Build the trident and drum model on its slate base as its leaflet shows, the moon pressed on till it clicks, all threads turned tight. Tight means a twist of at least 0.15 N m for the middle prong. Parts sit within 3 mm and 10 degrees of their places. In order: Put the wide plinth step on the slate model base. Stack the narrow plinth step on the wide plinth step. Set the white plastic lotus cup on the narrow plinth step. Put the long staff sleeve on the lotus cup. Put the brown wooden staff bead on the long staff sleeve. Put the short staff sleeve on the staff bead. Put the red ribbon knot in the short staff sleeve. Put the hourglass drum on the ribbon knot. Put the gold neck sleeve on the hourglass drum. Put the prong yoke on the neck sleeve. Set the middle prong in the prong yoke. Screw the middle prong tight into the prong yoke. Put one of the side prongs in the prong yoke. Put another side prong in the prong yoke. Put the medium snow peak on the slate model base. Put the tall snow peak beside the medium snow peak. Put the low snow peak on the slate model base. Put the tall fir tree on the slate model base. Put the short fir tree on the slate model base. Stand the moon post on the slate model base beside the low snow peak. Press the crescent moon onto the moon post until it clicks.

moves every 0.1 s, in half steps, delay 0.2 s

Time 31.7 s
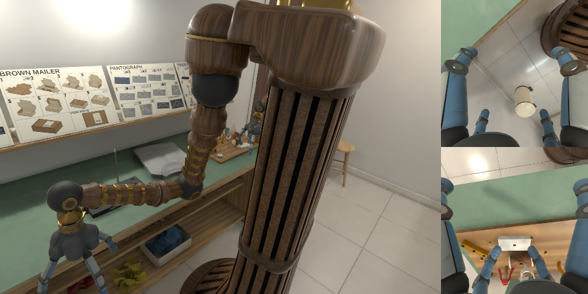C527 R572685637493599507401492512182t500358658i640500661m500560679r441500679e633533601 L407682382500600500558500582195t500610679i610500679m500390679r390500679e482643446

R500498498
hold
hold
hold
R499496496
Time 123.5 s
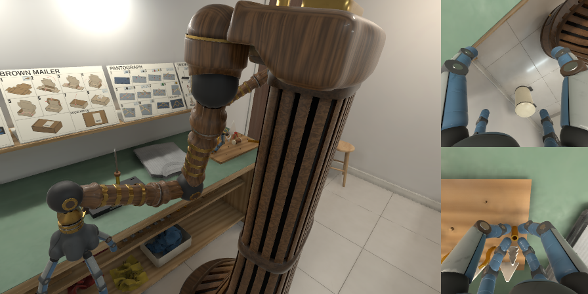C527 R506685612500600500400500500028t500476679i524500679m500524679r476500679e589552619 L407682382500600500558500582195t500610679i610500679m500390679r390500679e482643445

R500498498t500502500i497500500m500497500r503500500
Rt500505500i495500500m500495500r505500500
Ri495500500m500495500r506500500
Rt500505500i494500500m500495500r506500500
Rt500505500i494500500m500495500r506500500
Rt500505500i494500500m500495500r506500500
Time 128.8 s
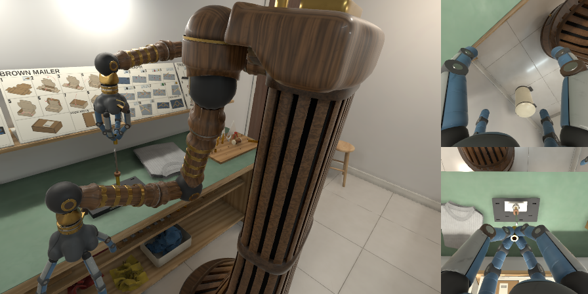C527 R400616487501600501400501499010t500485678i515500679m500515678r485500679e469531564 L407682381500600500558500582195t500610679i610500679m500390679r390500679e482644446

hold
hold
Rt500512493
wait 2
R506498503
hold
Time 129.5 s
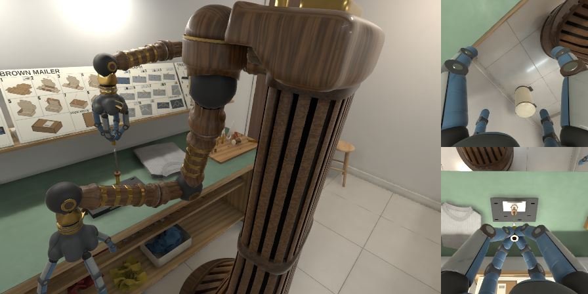C527 R399616486500600500400500499010t500485678i515500679m500515678r485500679e468531563 L407683381500600500558500582195t500610679i610500679m500390679r390500679e482643446

R506498503
hold
hold
hold
hold
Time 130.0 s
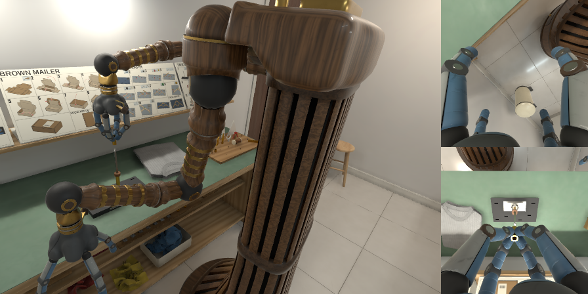C527 R400616487500600500400500499010t500485678i515500679m500515678r485500679e468531564 L407683381500600500558500582195t500610679i610500679m500390679r390500679e482643446

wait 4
R504502501
R502506500498500500500
R502510500
R502514500
R502518500
R502520500
R502520498
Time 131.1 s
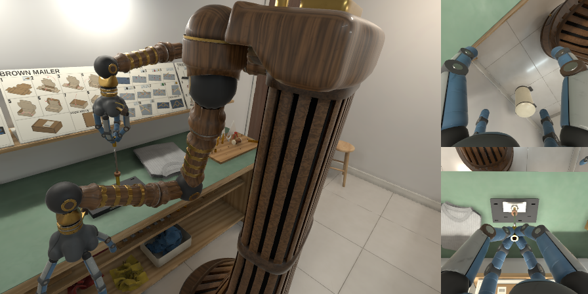C527 R400619487500600500400500499010t500485678i515500679m500515678r485500679e468533564 L407682381500600500558500582195t500610679i610500679m500390679r390500679e482643446

R504524499
R504534501
R504546501
R504560501e497534493
R504572501e498540491
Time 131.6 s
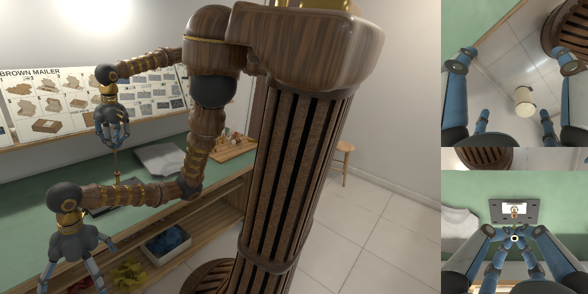C527 R400626486500600500400500499010t500485678i515500679m500515678r485500679e468538563 L407682381500600500558500582195t500610679i610500679m500390679r390500679e482643446

R502574502e499544492
R502570500e501544492
R504556501e499534492
R504540501e503526496
R504522501e502518498
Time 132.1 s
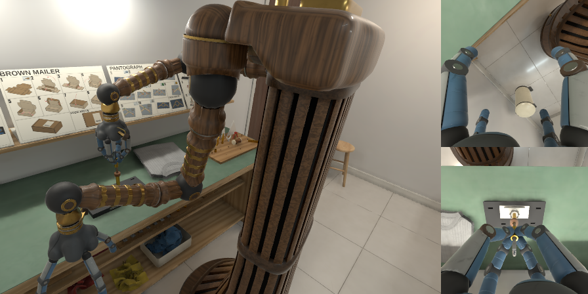C527 R400645486501600500400501499010t500485678i515500679m500515678r485500679e467548561 L407683381500600500558500582195t500610679i610500679m500390679r390500679e483643446

R504510501e500506498
hold
hold
R502500500
hold
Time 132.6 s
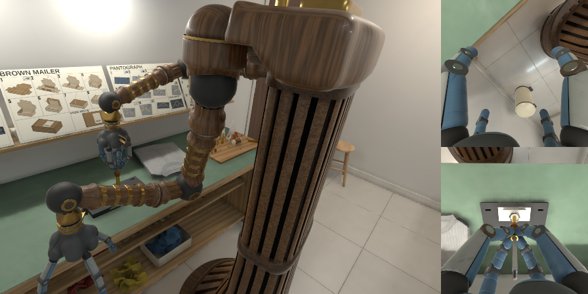C527 R400651486500600500400500499010t500485678i515500679m500515679r485500679e468552560 L407682381500600500558500582195t500610679i610500679m500390679r390500679e483643446

hold
Rt500509495i486500492m499488493r514500493
Rt500503499i495500498m500496498r505500498
Rt500499500i501500500m500501500r499500500
Rt500499500i501500500m500501500
Rt500498499i502500499m500502499r498500499
Rt500498499i502500499r498500499
Rt500494500i507500500m500506500r493500500
Rt500494500i507500500m500506500r493500500
Rt500496501m500505501
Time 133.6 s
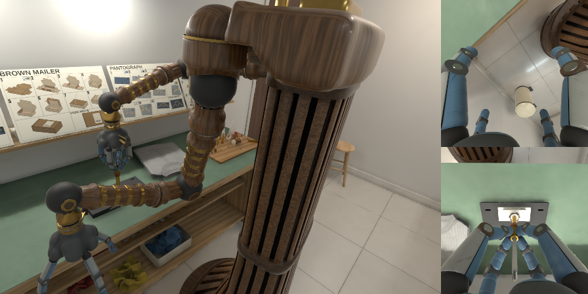C527 R400652486500600500400500499016t500482678i518500678m500518678r482500678e467552560 L407683381500600500558500582195t500610679i610500679m500390679r390500679e482643446

Rr498500500
hold
Rt500499500
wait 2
R504484501
R504466501
R504436501e501468508
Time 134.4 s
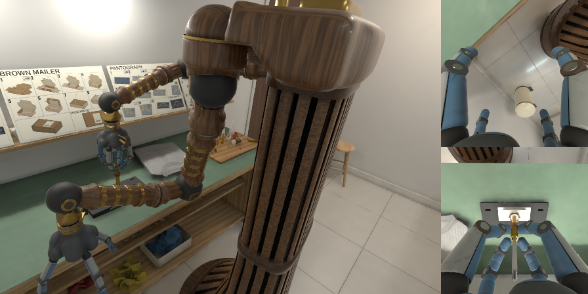C527 R400652486500600500400500499028t500476679i524500679m500523679r476500679e467552560 L407683381500600500558500582195t500610679i610500679m500390679r390500679e483643446

R504412501e504454513
R508398510e505446517
R520406522500498500500e511448527
R541432544498494500500e531464554
R560460570498492498500e549474574
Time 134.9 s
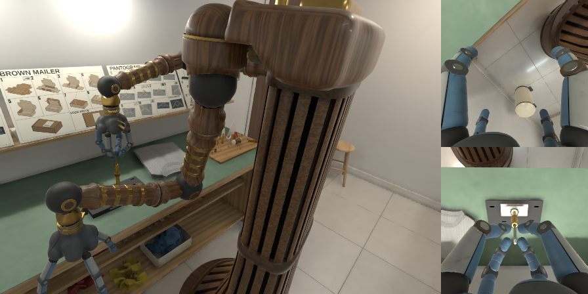C527 R400633487500600500400500499028t500476679i524500679m500523679r476500679e468541564 L407683381500600500558500582195t500610679i610500679m500390679r390500679e482643446

R573488587500490498500e562486585
R577504591500490498500e570496586
R578510594500490498500e573498581
R579516592500490498500e581502580
R579518592500488498500e584504574
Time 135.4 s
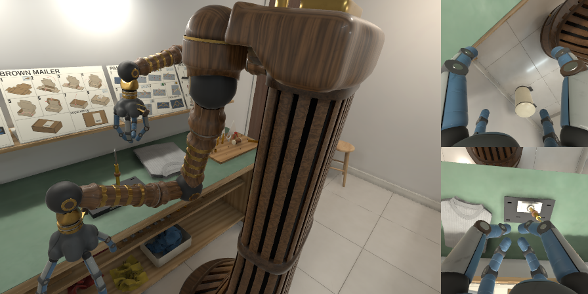C527 R415624506499600499400499491028t500476679i524500679m500523679r476500679e482534584 L407682381500600500558500582195t500610679i610500679m500390679r390500679e482643446

R578518594500488498500e587502569
R578518594500490498500e590500563 Le500494502
R577522591500490498500e593504558
R577522591500490498500e596500552
R575518591502490498500
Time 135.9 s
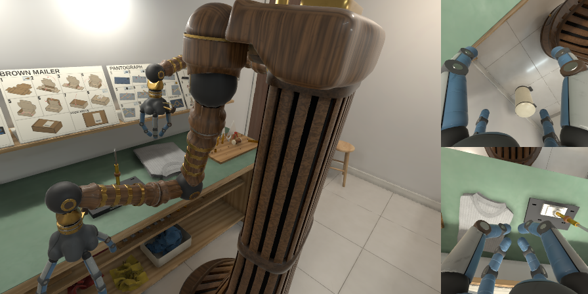C527 R435629531499600499402499481028t500476679i524500679m500523679r476500679e506534605 L407682381500600500558500582195t500610679i610500679m500390679r390500679e482642446

R577520591502490498500
R577520589500490500500e605498536
R575520589500490500500e604490529
R575520589500490498500e602494523
R575522587500490498500e599496516
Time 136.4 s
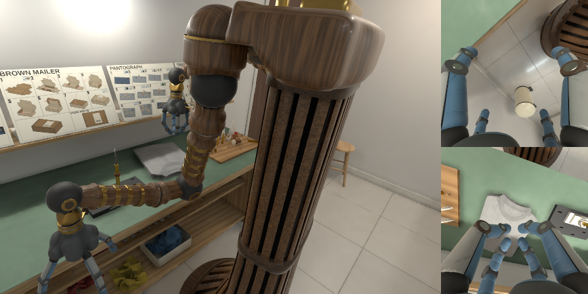C527 R456635556499600499404499471028t500476679i524500679m500523679r476500679e535534618 L407682381500600500558500582195t500610679i610500679m500390679r390500679e482643446

R575520589502490498500
R575520589502490500500
R575520589502488500500e595492501
R575522589500488498500e588490496 Le500500500
R575520589500490498500e583492493
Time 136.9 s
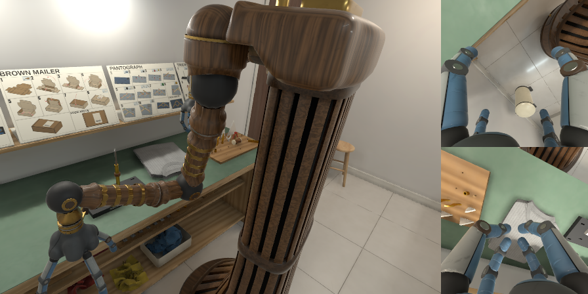C527 R474640579500600499407500463028t500476679i524500679m500523679r476500679e565532622 L407682382500600500558500582195t500610679i610500679m500390679r390500679e482643446

R575522587502490500500e581500489
R573520589502490500500e574494487
R573522589500490500500e566498486
R573520589502490500500e566502484
R575522587502490500500e556506484
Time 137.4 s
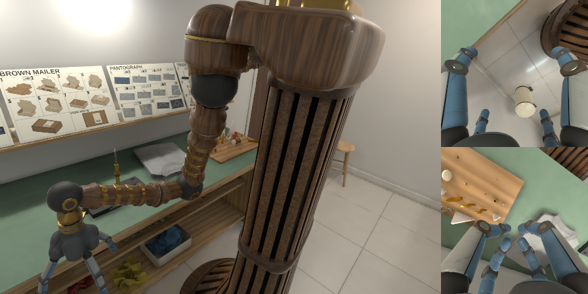C527 R494647604500600499412499453028t500476679i524500679m500523679r476500679e589530620 L407682382500600500558500582195t500610679i610500679m500390679r390500679e482643446

R575522587502490498500e550506485
R571522588502490500500e543508486
R571524586502490500500e541514485
R573524589502490498500e533516488
R571526588502490498500e528522489
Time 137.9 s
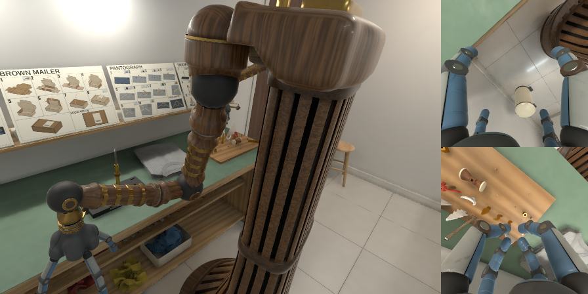C527 R516654632500600499418499443028t500476679i524500679m500523679r476500679e605531615 L407682382500600500558500582195t500610679i610500679m500390679r390500679e482643445

R569526590502490500500e522528492
R569528590502490500500e513530494
R565532587502490500500e502534498
R562536585502490498500e498540500 Le500500500
R555538577504490499500e491546502
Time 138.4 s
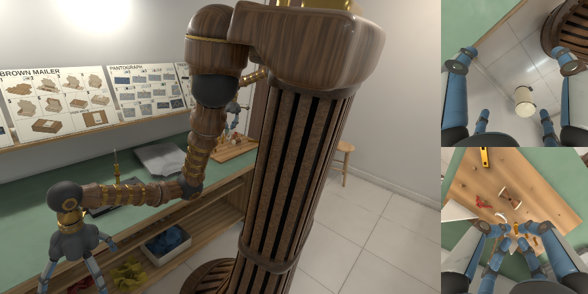C527 R535662657500600499424499435028t500476679i524500679m500523679r476500679e613538613 L407682382500600500558500582195t500610679i610500679m500390679r390500679e482643445

R543538563502492500500e487542502
R530528546e483532505
R518524526504498499500e487526502
R508516510504498499500e489518504
R504504503e491510504
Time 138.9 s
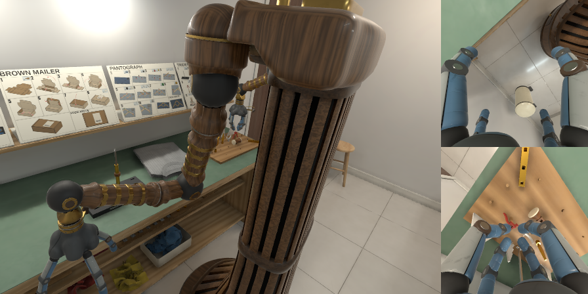C527 R549672677499600498429498430028t500476679i524500679m500523679r476500679e611548613 L407682382500600500558500582195t500610679i610500679m500390679r390500679e482643445

hold
hold
hold
hold
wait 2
R497496495
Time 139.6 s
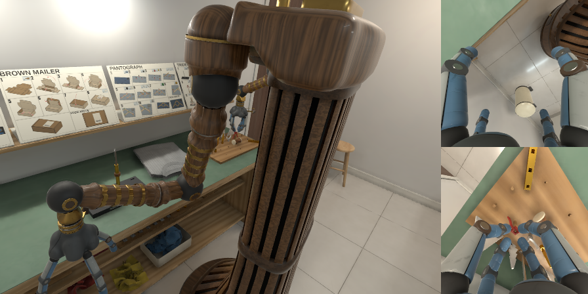C527 R550675679500600500429500429028t500476679i524500679m500523679r476500679e610550613 L407682382500600500558500582195t500610679i610500679m500390679r390500679e482643445

R497496493
hold
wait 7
R500502498
R500510498
R501518496
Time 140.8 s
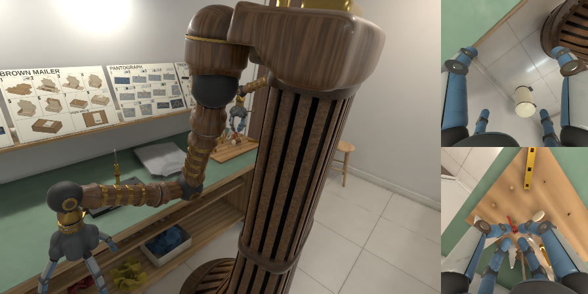C527 R549675679500600500429500429028t500476679i524500679m500523679r476500679e611550613 L407682382500600500558500582195t500610679i610500679m500390679r390500679e482643445

R501520496
R501516496
R500510498
hold
hold
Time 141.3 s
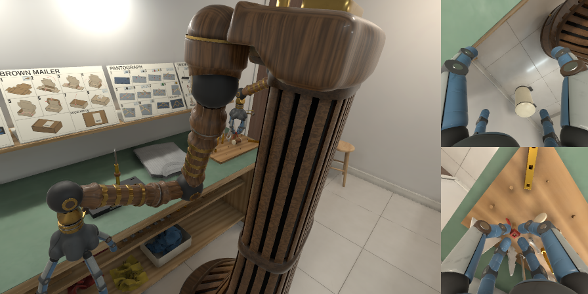C527 R549679679500600500429500429028t500476679i524500679m500523679r476500679e610554613 L407682382500600500558500582195t500610679i610500679m500390679r390500679e482643445

hold
Rt500505500i496500500m500495500r504500500
hold
Rt500505500i495500500m500494500r505500500
Rt500505500i495500500m500494500r505500500
Rt500500499i495500500m500499499r505500500
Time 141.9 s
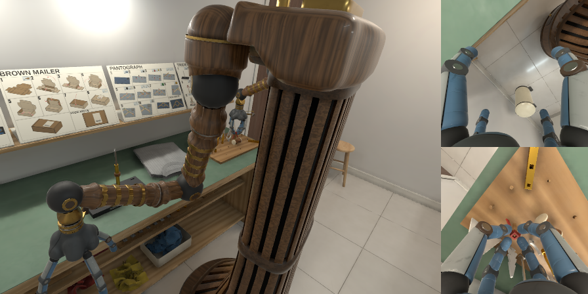C527 R549680679500600500429500429021t500480679i522500679m500520679r479500679e609554613 L407682382500600500558500582195t500610679i610500679m500390679r390500679e482643445

R501498496t500499500i495500500r505500500
Ri495500500r505500500
Rt500502499i497500498m500495498r504500498
Rt500507496i490500494m500489495r510500494
Rt500511494i484500490m500483492r516500490
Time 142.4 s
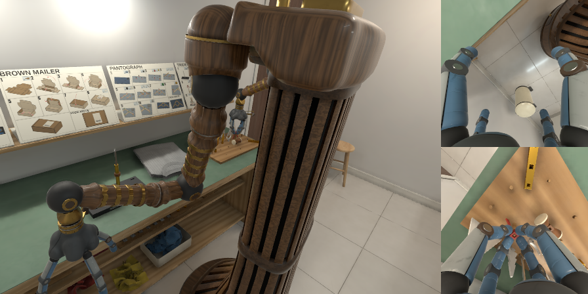C527 R549680679500600500429500429019t500480679i516500680m500518679r484500680e609554613 L407682382500600500558500582195t500610679i610500679m500390679r390500679e482643445

Rt500511494i482500489m500482490r518500489
hold
hold
R500490498
R500478498
